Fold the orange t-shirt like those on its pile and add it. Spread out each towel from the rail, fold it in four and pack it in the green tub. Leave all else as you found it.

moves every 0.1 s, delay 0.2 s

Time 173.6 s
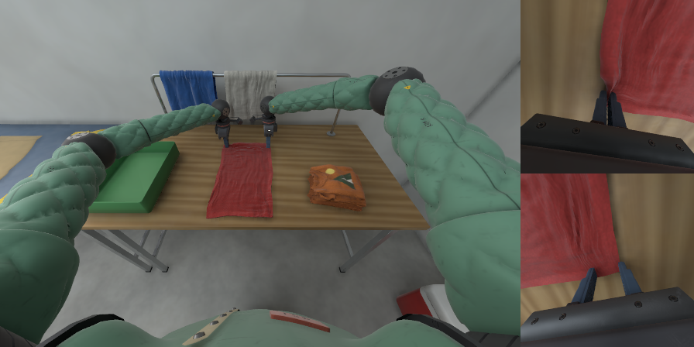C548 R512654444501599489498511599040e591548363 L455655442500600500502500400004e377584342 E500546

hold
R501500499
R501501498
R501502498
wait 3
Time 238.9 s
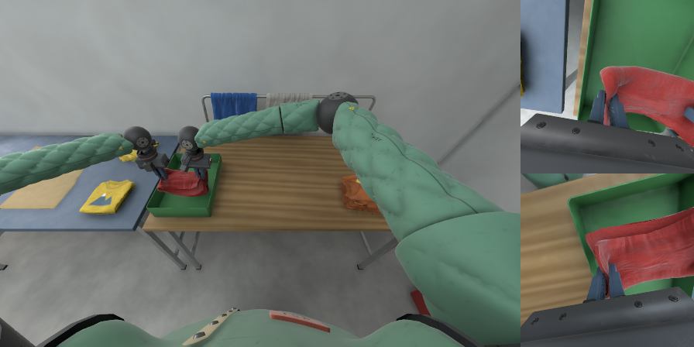C548 R435653382494600500400494498008e560565366 L392653380505600500600495502010e321573277 E500546

R501510518 L501510518
R501511519 L501510518
R501510519 L501509519500500501504
R501510519 L501509519
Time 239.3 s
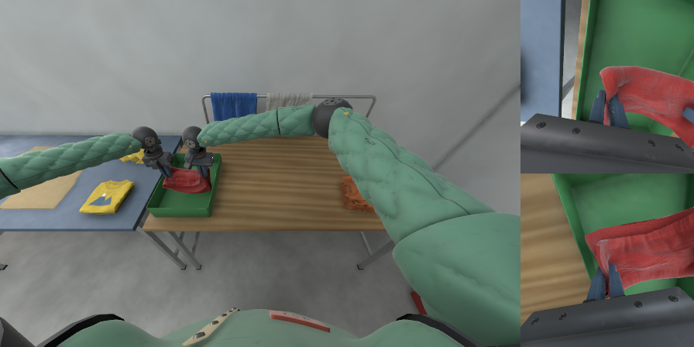C548 R435659390495600500400495498008e558568365 L392659389506600500600495502010e324577283 E500546

R501510519 L501510519501499500500
R501510518 L500510519
R501510518 L500510518
R501511518 L501511518e515507522
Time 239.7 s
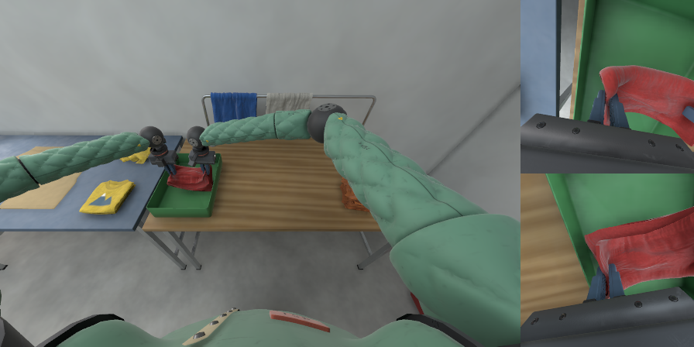C548 R435664399495600500400495498008e555572364 L392664398505600500600495502010e328580290 E500546

R501512517 L501512517e515508521
R501513517 L501512517
R501514516 L500514516
R502514516 L500513517
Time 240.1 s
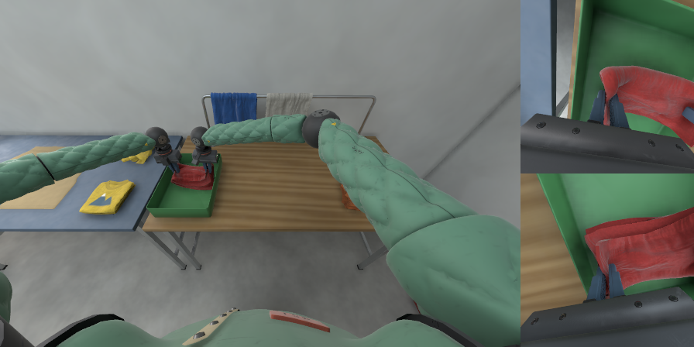C548 R434670407495600500400495498008e551577363 L392670406505600500600495502010e332582297 E500546

R502514515 L500514516
R501511513 L500512513
R501510511 L500510511
R502508508 L500507508
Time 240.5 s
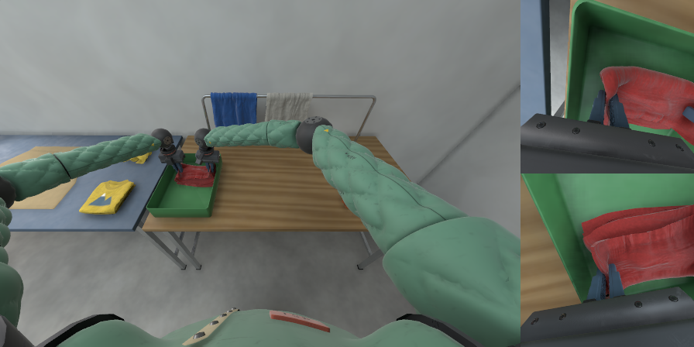C548 R434677415495600500400495498008e547581361 L392677414506600500600494503010e337586302 E500546

R502505506 L500505506
hold
R501500500 L501500500
hold
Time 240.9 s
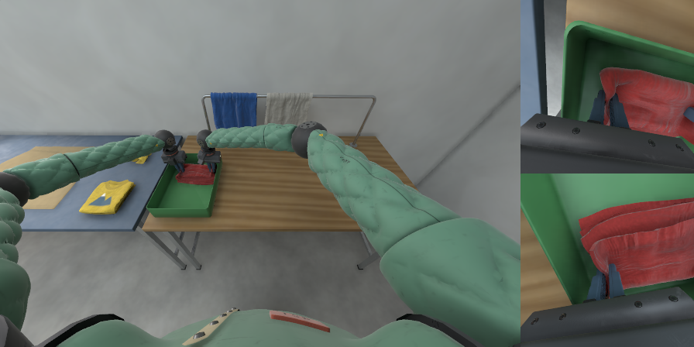C548 R434681419494600500400494498008e544584360 L391681418506600500600494503010e340589305 E500546

hold
R500496498 L500496499
R499493496 L500493498
R499493495 L500493497
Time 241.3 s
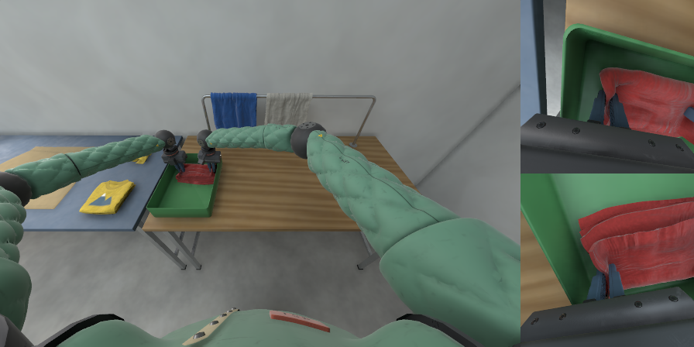C548 R434681420494600500400494498008e543585360 L391681418506600500600494503010e340589306 E500546

R500495494 L500494496
R501496493 L500496495
R501497492 L500497495
R500498491 L500498495
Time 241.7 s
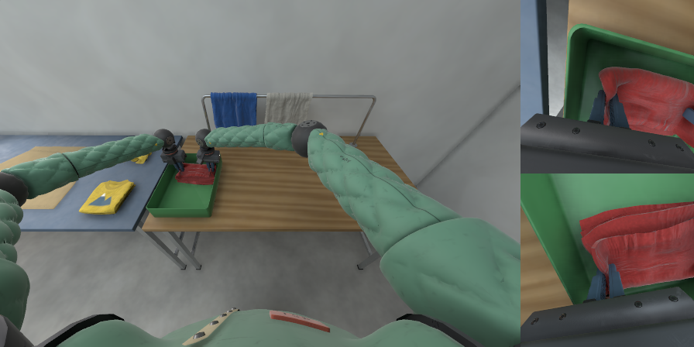C548 R434679418494600500400494498008e544583360 L391679417505600500600495503010e339588305 E500546

R501499493 L500499496
R501501495 L500501497
R501503496 L501503497
R501503497 L501502498
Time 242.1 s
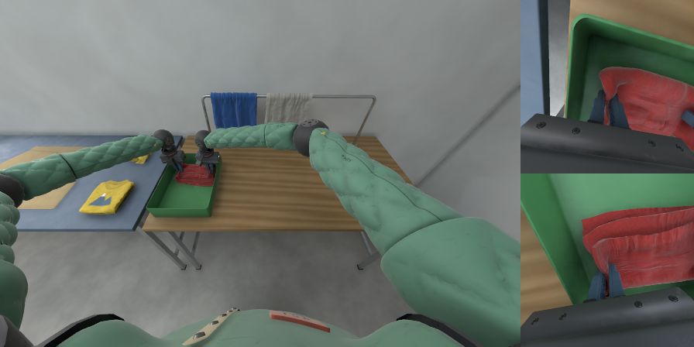C548 R433679415495600500400495498008e545583361 L390679416505600500600495503010e338588304 E500546

hold
hold
hold
R501499499500500500516 L501499499500500500516
hold
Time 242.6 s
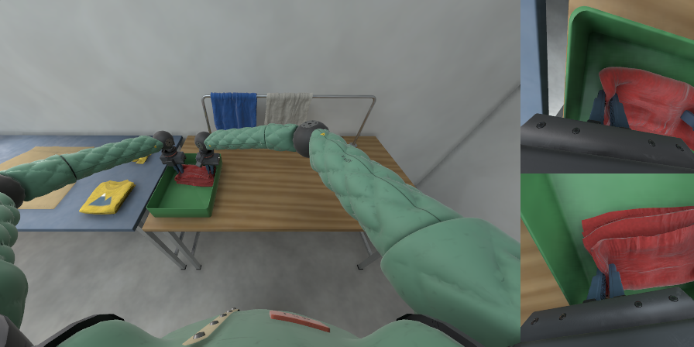C548 R433681415494600500400494498008e545584361 L390681416505600500600495503010e338588303 E500546

hold
hold
hold
hold
R502498499 L500498499
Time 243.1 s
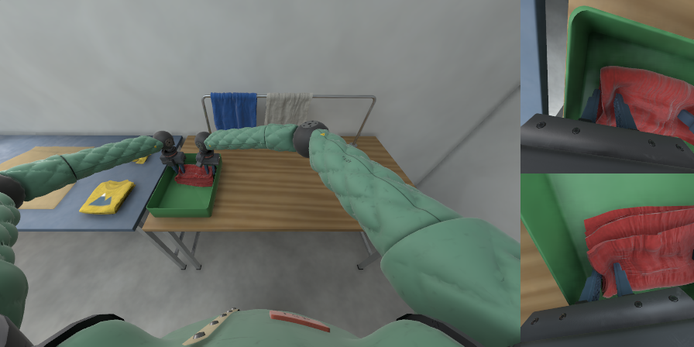C548 R433681415494600500400494498024e545584361 L390681416506600500600494502026e338588303 E500546

L499498499
R503498499 L498498499
R505498498 L497498499
R507497499 L497497499
R507497499 L496497499
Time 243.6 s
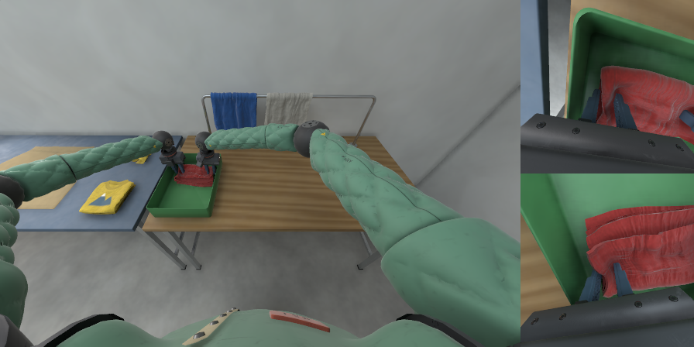C548 R434681415494600500400494498024e546584361 L390681416506600500600494503026e338588303 E500546

R507497499 L496497499
R507497499 L496497499
R505493499 L498493499
R503486499 L499486499
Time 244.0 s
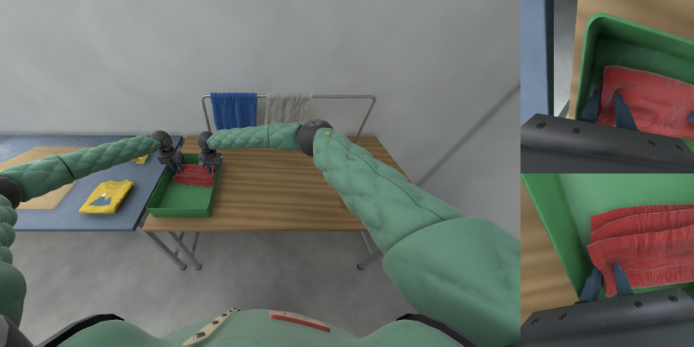C548 R437680415494600500400494498024e548583361 L388680415506600500600494502026e338588302 E500546

R501479499 L500478499
R501473498 L501472498
R502469498500502500500 L503469499500502501500
R504469499500507499500 L504469500500505502500
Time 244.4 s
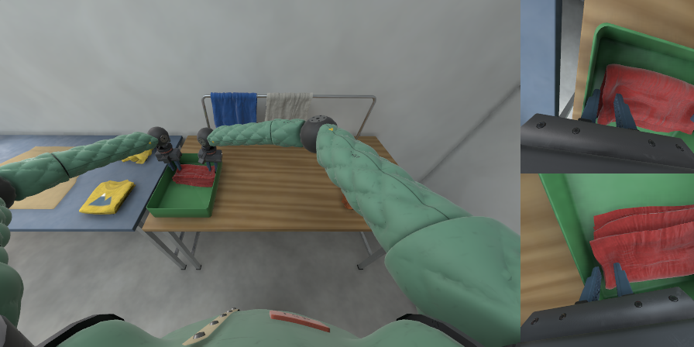C548 R438674414494600500400494498024e551580362 L387674415505600500600495503026e336586301 E500546

R507469500499510498500 L507469500500508502500e505491510
R510468500499511498500 L511468500500508501500e505490510
R514467500500511498500 L514466500500508501500
R517465500500511499500 L518464500500509502500
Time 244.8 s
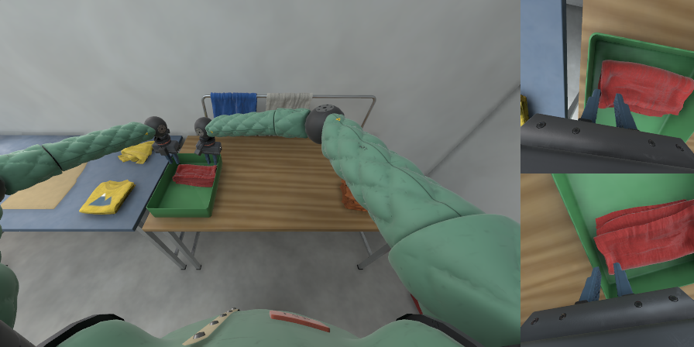C548 R439661415496600500400496509024e553573364 L389661416503600500600497494026e335581302 E500546

R518465500500510499500 L519465501500508502500
R519468500499509498500 L518468501500507502500
R515473500499508499500 L515473500500505501500
R511479500500506499500 L512479500500504501500
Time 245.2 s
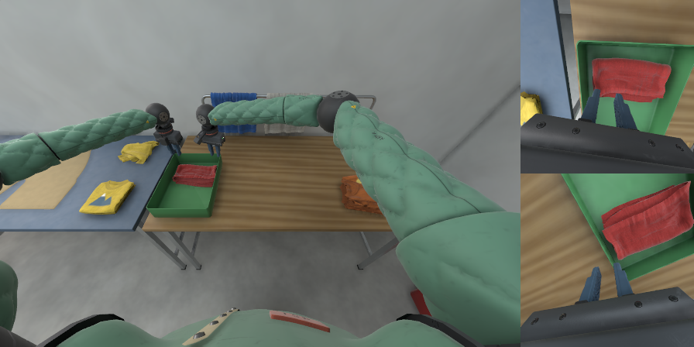C548 R446647415499600500403499524024e561563365 L396647416501600500598499482026e336576304 E500546

R507487499500503499500 L508487500
R504493499 L504493499500501500500
R502498499
hold
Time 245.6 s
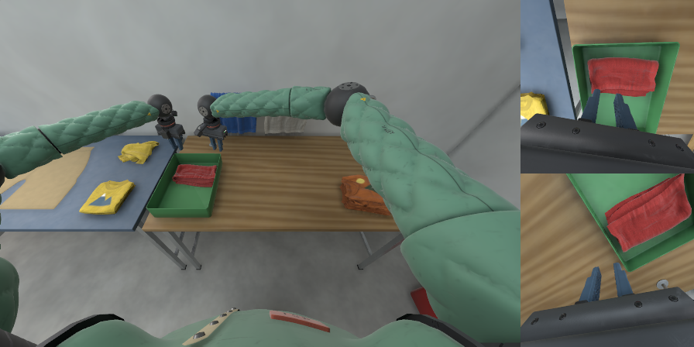C548 R450639416500600500405500532024e565558365 L400639417500600500597500477026e337573307 E500546

L501498499
hold
hold
L502497499
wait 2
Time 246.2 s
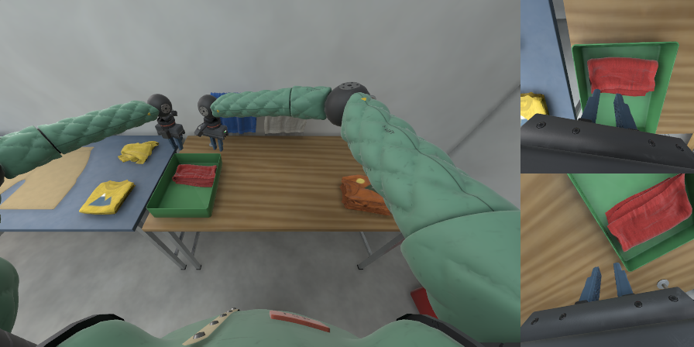C548 R450639416500600500405500532024e565558365 L400639417500600500597500477026e337573306 E500546

hold
R508498500500504502516 L503498502502501499514
R516498502499508504500 L505498505504502498500
R524498505499512507500 L507498508506503496500
R528498506499514508500 L509498511508504495500
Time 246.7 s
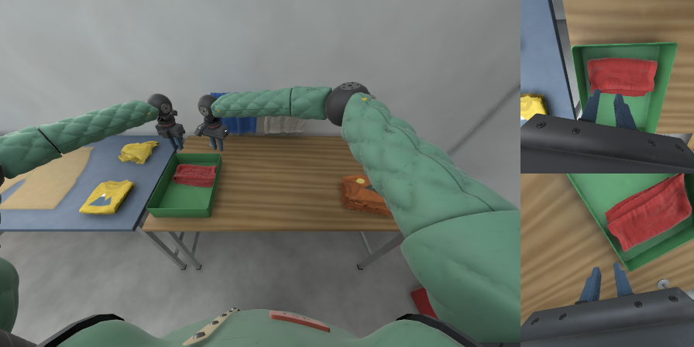C548 R451639416499600500406499534024e567558365 L401639417501600501597500476026e337573307 E500546

R530498508499515508500 L509498512508504495500
R529498508498516508500e527511496 L509498512508503495500
R527499508498516509500e525511496 L508499512508504495500
R527499509498516509500 L508498512509504495500
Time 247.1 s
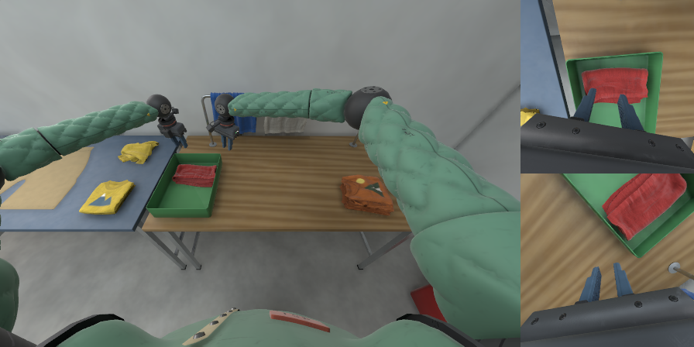C548 R462639419488599499415490552030e582561364 L403639422507599511596496471040e336575306 E500546

R525499508498515508500 L508498512508504495500
R526498509499516508500 L508499512508504495500
R524498510499516509500 L509498512508504495500
R523499511498515509500 L509497512509504495500
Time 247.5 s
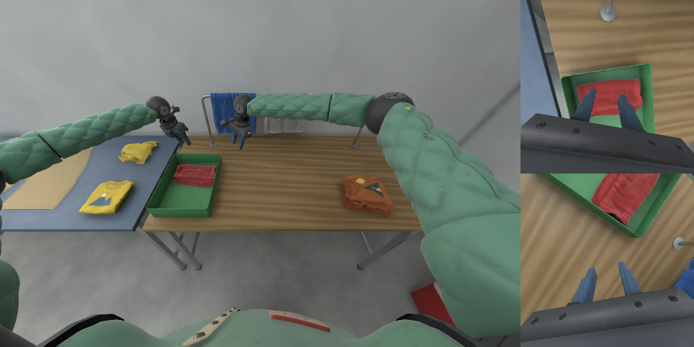C548 R474640424476597501432483571040e597563362 L406639428516596522593493464040e336577305 E500546

R522499511498515508500 L509498512509503495500
R519498511499515508500 L508499512508503495500
R518499512499516508500 L508498513508504495500e507507507
R517499512499516509500 L509498513508504495500
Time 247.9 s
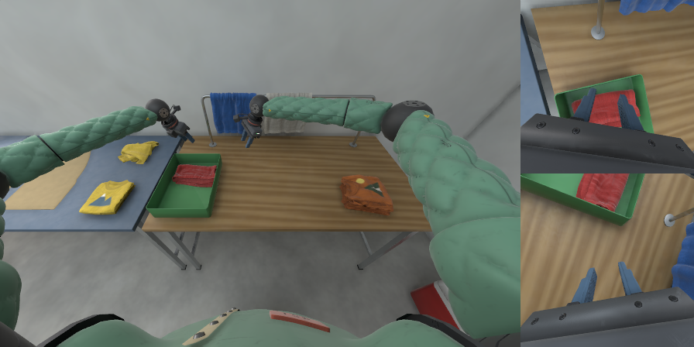C548 R483639429464593505453477586040e609567358 L409639434524591533591491458040e336580304 E500546

R515498512499515509500 L509498513508504495500
R514498512499515509500 L509498512508504495500
R513499513499514510500 L509498513509504495500
R513499513500513512500 L509499513509503495500
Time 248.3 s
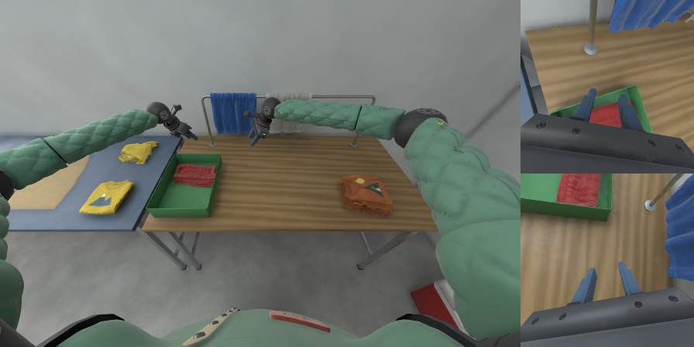C548 R490640435455588513478475594040e617571354 L413639440533585542587490452040e336582304 E500546

R511499514501512513500 L509500513509503495500
R511501515500512514500 L509500513510503495500
R511502516500512514500 L509502512509503495500
R511502516501512513500 L509502513509503495500
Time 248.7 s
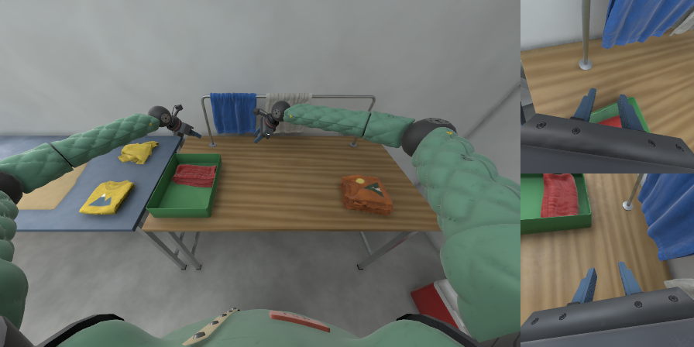C548 R495640441444580522502474597040e624577350 L416640447541576550584491446040e338586305 E500546

R510502517501512513500 L509502514509503495500
R509503517501512513500e497520497 L509504512509503495500
R508504518501512513500 L508504513509502495500
R508503519501513513500 L509504513509503495500
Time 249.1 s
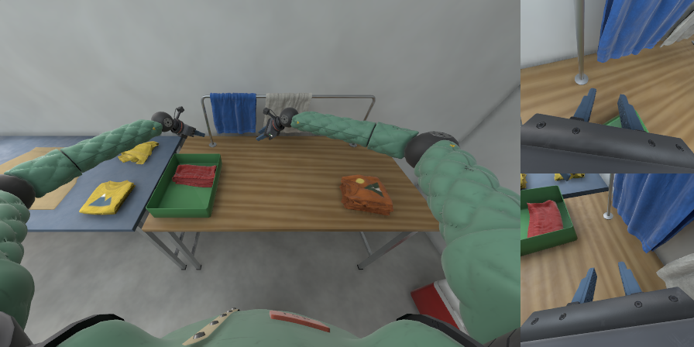C548 R499641449434567534525477594040e629585346 L419641453549565558580492441040e340592305 E500546

R508504519500513513500 L510504514509503495500
R507504519500512513500 L509504513509503495500
R506505519501512513500 L509505514509503495500
R504504519501512513500 L509505514509503496500
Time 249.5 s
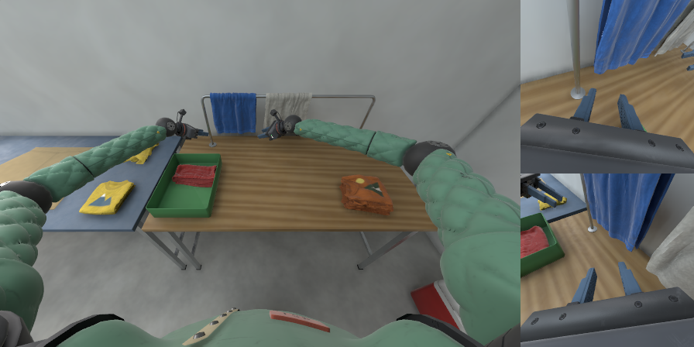C548 R502644458430554547546484587040e630591344 L423644460556553564577495436040e344600307 E500546

R502503517501511512500 L509505512509502496500
R500503513500509511500 L507504510508502496500
R500501509500507508500 L505502507505502497500
R500500505501505505500 L504500504504501498500
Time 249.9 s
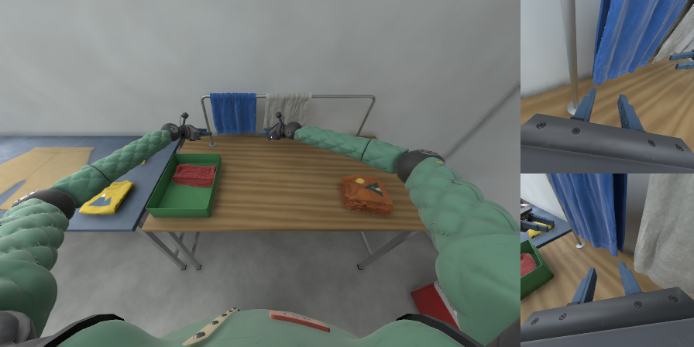C548 R503647467430540559562495578040e627598343 L426647466562540567574498432040e351612308 E500546

R499498500501503503500 L503498501
R499499496500501501500
hold
hold
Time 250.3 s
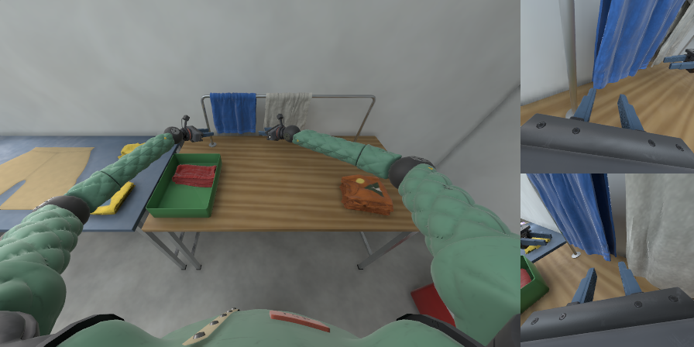C548 R503648471431534564568500573040e624604342 L427649468565534568572500431040e356618309 E500546

R496499500 L501491501
R493501503 L501483502
R491501506 L502477503
R490503508e476501511 L503473504
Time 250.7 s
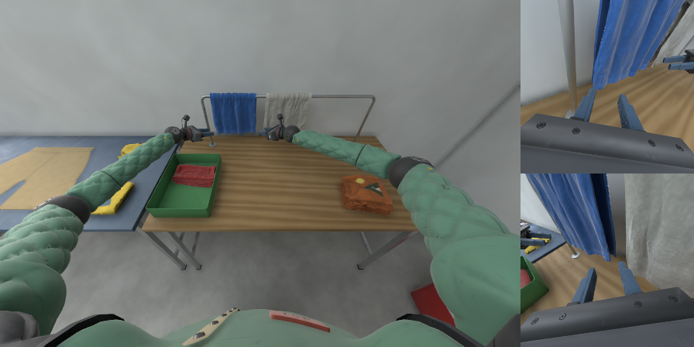C548 R503648472431534564568500573040e623604343 L427647469565534568572500431040e356617309 E500546

R489502507e474506510 L504470506
R490500506 L505469507
R491500505 L507471507
R492500504 L508473508
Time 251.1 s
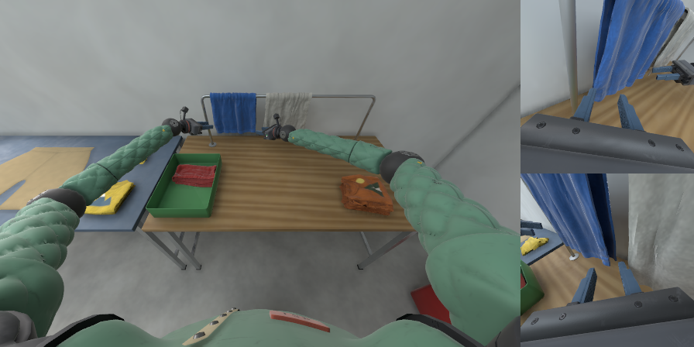C548 R499650477431534564568500573040e617602346 L428637471565534568572500431040e355612312 E500546

R493499502 L508474509
R494499501 L508479509
R496497500 L507484507
R498497499 L505489504
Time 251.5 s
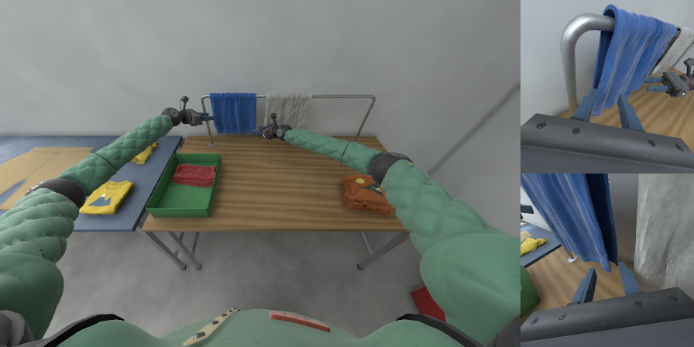C548 R495652480431534564568501573040e611604348 L431626476565534568572500431040e356606316 E500546

R499496498 L503492501
hold
hold
hold
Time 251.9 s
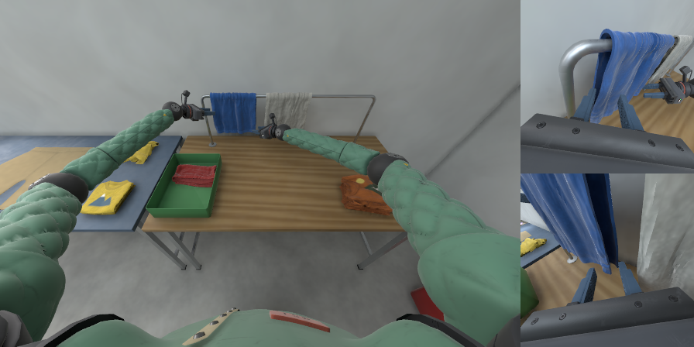C548 R494652481431534564568501573040e609605348 L433621478565534568572500431040e357604319 E500546

hold
R498497497 L503498501
R496497497 L505498503
R494498497 L507497504
R492498497 L509497504
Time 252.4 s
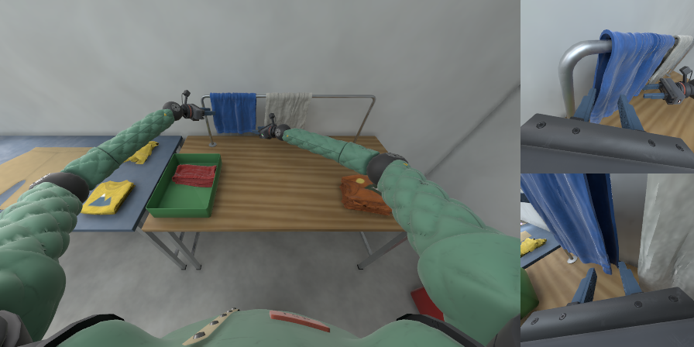C548 R493652481431534564568501573040e609605348 L433621479565534568572500431040e358604319 E500546

R491498496 L510497503
R492497496 L510497501
R494498496 L509497500
R494497496 L509497500
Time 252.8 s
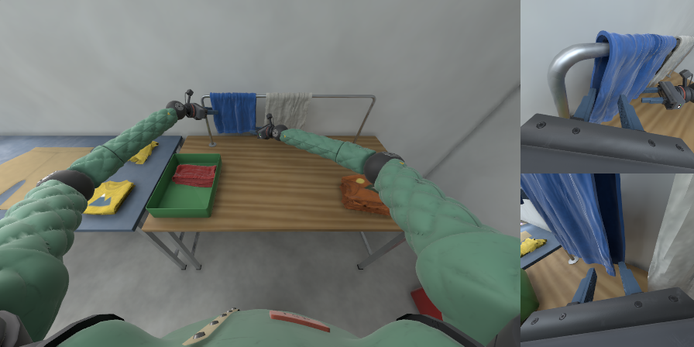C548 R489653481431534564568501573040e607605349 L437621481565534568572500431040e360604322 E500546

R495497496 L508498499
R497496496 L506498499
R498496496
hold
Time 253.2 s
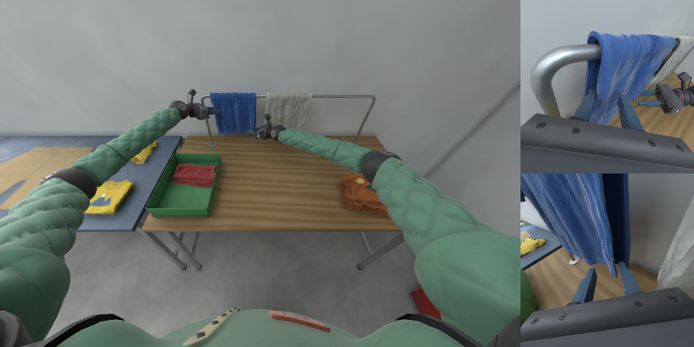C548 R487654481431534564568501573040e605604350 L440622481565534568572500431040e362603323 E500546

R500496495
hold
hold
hold
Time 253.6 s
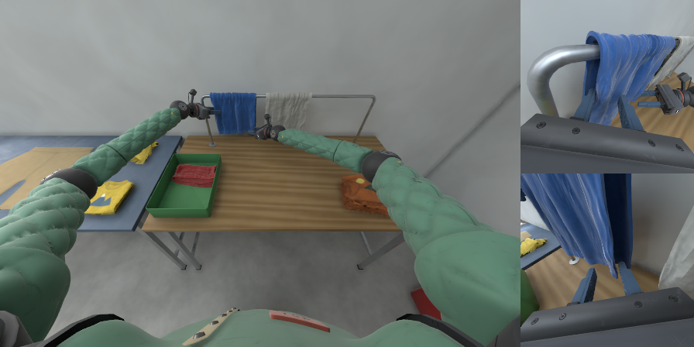C548 R487654481431534564568500573040e605604350 L440621481565534568572500431040e362603323 E500546

hold
R499496496
R498495495
hold
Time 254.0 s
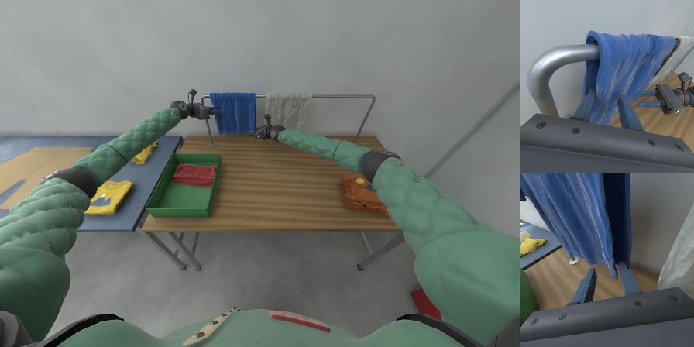C548 R487653481431534564568500573040e605604350 L440621481565534568572500431040e362603323 E500546

hold
hold
hold
R499496496500501500493 L501498500
R499497497 L501498502
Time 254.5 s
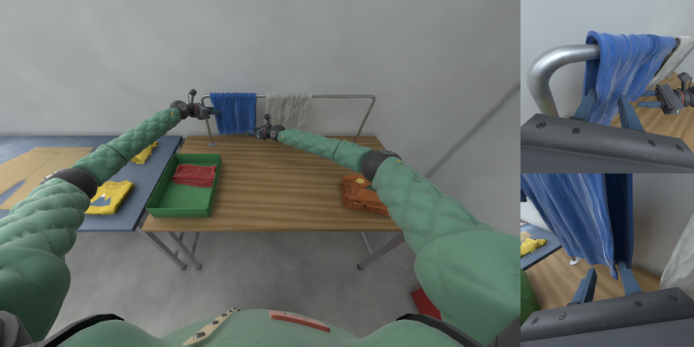C548 R487653481431534564568501573040e605604350 L440621481565534568572500431040e362603323 E500546

R498497497 L502498504
R499497496500500500493 L502498504
R499496497 L502498503
R499496497501500500493 L501498503
